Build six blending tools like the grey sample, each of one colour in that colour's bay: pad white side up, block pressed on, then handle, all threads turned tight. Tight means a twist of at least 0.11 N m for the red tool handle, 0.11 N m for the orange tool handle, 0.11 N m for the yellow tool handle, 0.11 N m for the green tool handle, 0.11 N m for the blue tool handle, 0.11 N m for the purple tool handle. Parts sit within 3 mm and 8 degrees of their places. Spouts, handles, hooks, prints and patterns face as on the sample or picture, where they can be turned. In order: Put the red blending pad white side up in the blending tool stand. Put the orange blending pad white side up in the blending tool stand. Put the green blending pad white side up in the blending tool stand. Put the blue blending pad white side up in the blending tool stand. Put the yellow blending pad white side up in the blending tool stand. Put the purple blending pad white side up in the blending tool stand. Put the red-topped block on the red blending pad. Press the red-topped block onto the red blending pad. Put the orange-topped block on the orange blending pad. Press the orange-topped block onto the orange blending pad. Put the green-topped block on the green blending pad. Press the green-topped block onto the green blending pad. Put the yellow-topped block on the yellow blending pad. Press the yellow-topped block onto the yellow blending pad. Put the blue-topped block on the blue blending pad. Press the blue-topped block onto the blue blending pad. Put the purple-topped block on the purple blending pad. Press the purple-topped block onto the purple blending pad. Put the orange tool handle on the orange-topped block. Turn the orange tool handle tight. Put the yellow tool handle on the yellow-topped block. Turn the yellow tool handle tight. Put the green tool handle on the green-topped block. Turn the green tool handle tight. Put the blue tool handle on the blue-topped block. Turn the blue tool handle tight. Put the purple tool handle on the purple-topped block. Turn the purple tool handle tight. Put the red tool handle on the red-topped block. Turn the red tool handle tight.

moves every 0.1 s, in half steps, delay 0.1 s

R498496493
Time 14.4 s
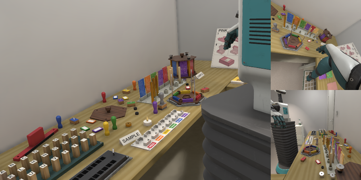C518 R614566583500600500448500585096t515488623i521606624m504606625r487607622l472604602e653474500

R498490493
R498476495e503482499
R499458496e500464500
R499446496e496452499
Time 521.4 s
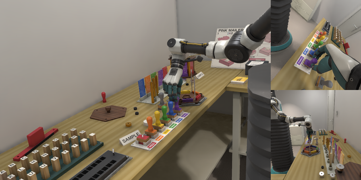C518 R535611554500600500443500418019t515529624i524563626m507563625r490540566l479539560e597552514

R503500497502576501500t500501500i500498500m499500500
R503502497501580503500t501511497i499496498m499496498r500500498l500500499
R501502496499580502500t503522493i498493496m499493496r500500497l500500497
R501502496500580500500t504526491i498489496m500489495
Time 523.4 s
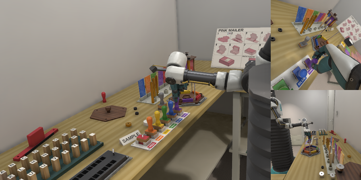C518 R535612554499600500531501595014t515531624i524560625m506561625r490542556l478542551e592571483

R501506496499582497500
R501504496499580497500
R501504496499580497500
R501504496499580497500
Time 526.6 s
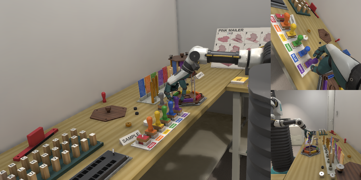C518 R536612553501600501400501495032t515523624i524570625m506570625r490540566l479539560e623558510

R498494499497412501500
R498494499497410501500
R499496497500406500500
R499494496500414500500
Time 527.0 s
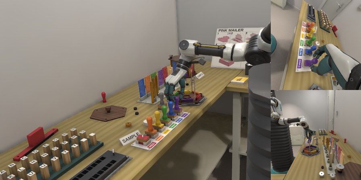C518 R536612554500600501423501437032t515523624i524570625m506570625r490540566l479539560e603554514

R499494496498446499500
R501494496500480500500
hold
hold
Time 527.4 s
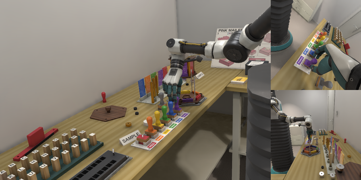C518 R535611554499600500447500415032t515523624i524570625m506570625r490540566l479539560e594550514

hold
Ri499499500m500499500
Rt500504500i499495500m500495500
R499496496500502500500
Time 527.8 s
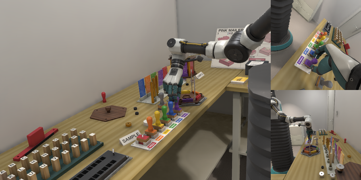C518 R536611554499600501447500415031t515523624i524570625m506569625r490540566l479539560e594550514

R501496496500504500500t500504500i500495500m500495500
R503496497500506500500t500503500i500495500m500495500
R503496499500524500500t500503500i500495500m500495500
R501496498501552498500t500503500i500495500m500495500
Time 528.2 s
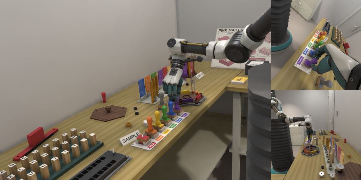C518 R535611554500600500443500417020t515528624i523563625m506563625r490540566l479539560e597552514

R503498497500572500500t500499500i500495500m500495500
R504500495500580500500t501507499i500497499m500497499r500500499l500500499
R501502496500582500500t502518495i499494497m500494496r500500497l500500497
R501502496500580500500t504527491i498491496m499491495
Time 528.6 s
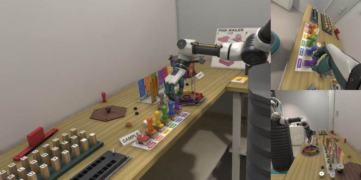C518 R536611554501600500410501456017t514528624i524560625m506560625r490540566l478539559e616556513

R501502498502580501500i498489496m499489495r500500497l501501497
R501504498502580501500i498487496m499487495r500500497l501501498
R499504496502580501500l501501498
R501504498500580500500r500500497l500500498
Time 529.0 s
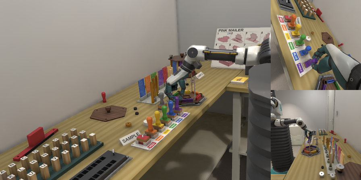C518 R536612554501600500401501512014t515531624i524560625m506560625r490540562l479540555e626562506

R501506498500582500500
R501506498501582498500r500501497l500500498
R501506498501582498500
R501506498501580498500i497487495m500488494r500501498l500501498
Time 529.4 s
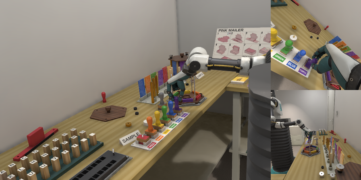C518 R536612554500600500423500564014t515531624i524560625m505560625r490541559l479541553e622570495

R501506496501580498500
R501508498499580497500r500501498
R501508498499582497500
R501506496499582496500
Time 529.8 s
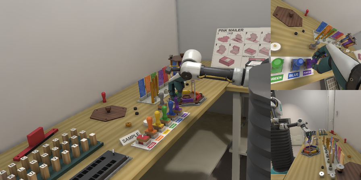C518 R535612554499600500471500596014t515530624i524560625m506560625r490542557l478541552e609574486

R501506496499582496500r499502499l500500499
R499506496499580496500
R499508496499580497500
R499506496499580497500
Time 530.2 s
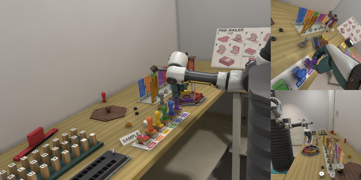C518 R536612554499600500528500596014t515530624i524559625m506560625r490543555l478542551e593572483

R499506496499580497500
R499506496497580497500
R499504496497580497500
R499504496499582497500
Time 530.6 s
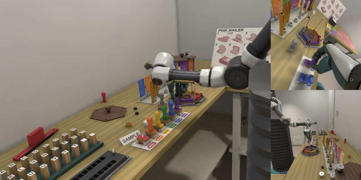C518 R536612554499600500576501565014t514530624i524559625m506560625r490543555l478541551e577563487

R499504496498580499500
R499504496498580499500
R500504494496560499500
hold
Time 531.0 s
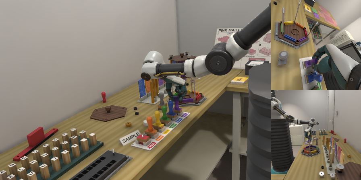C518 R535612554499600501599501513014t514530624i524559625m506560625r490543555l478541551e565549494

R500502494498508499500
Rt505524491m500488495
hold
R500502494498498499500t505523492i498488495m500489495
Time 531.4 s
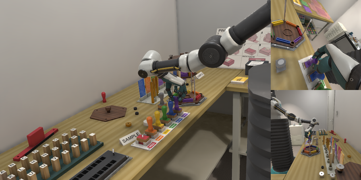C518 R536612554499600500600501506014t514531624i524559625m506560625r490543555l478541551e564548495

R499500496t502511497i499494498m499494498
R501496496498502499500t499500500i499500500m499500500
R501496496498482499500t499497500i499502500m500502500
R499496496498448499500t500496500i500504500m500504500
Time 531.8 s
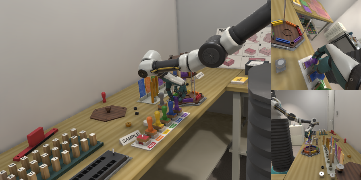C518 R535612554499600500599501510018t514528624i524561625m506561625r490543555l478541551e565550494

R501496492500422500500t500493500i500510500m500509500r500498502l501499502
R503496492500404500500t501494500i500511500m500510500r500499504l500499503
R502496494501394498500t501498500i500506500m500506500r500498507l501498506
R501496496501388498500i500501500l500500504
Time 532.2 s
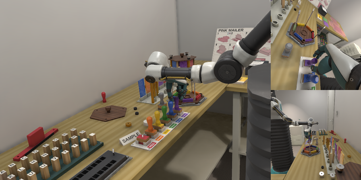C518 R536612554500600499573501569034t515522624i524572625m506571625r490542560l478540554e580565486

R501496498500386500500m500499500r500500504l501500502
R501496498500386500500r500500502l500500502
R501496498500386500500r500500502
R501496498499388502500
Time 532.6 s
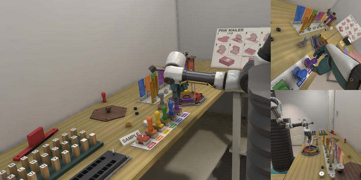C518 R536612553501600499499501600032t515523624i524571625m506570625r490541564l478540558e602574484

R501496498499388502500r500500502l501500501
R499496497499390502500l501500501
R499496497499390502500r500499501
R499496497499398502500l500500501
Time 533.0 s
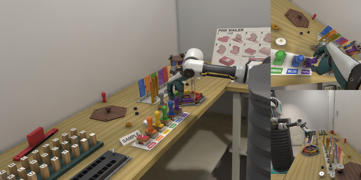C518 R536612553501600500434501575032t515523624i524571625m506570625r490541566l479540559e618572491

R500496500497406501500
R500496500497410501500
R498496499497412501500
R500496500498412499500
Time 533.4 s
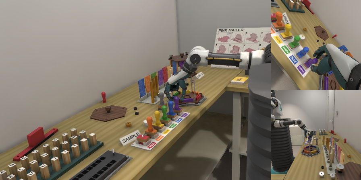C518 R536612553501600501400501508032t515523624i524571625m506570625r490540566l478540559e626560508

R499496502498412499500
R499494502497412501500
R498494499497408501500
R499494497500406500500
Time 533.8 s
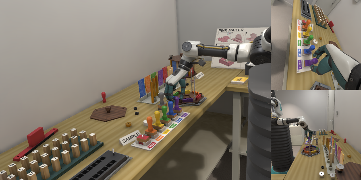C518 R536612554500600501415501447032t515523624i524571625m506570625r490540566l478540559e611555514

R499496497500408500500
R499494496498436499500
R500494494498472499500
hold
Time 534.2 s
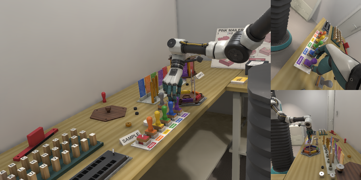C518 R535612554499600500447500415032t515523624i524570625m506570625r490540566l478540559e594551514

hold
hold
hold
Rt500504500i500495500m501496500
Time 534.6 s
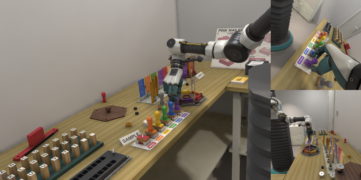C518 R536612554500600500447500415032t515523624i524570625m506570625r490540566l478540559e593550514

R499496496500502500500
R499494496500504500500i500495500m500495500
R501496496500504500500t500503500i500495500m500495500
R503496499502516501500t500503500i500495500m500495500
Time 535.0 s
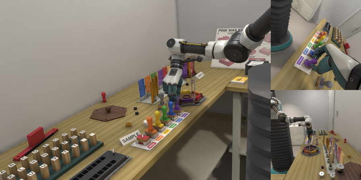C518 R535611553500600500446500416022t515527624i524564625m506564625r490540566l478540559e594550514

R503498499503546499500t500503500i500495500m500495500
R505498498500570500500t500499500i500494500m500495500
R504498495500580500500t500502500i500498500m500499500
R503500497500582500500t502513497i499495498m499496498r500500498l501500499
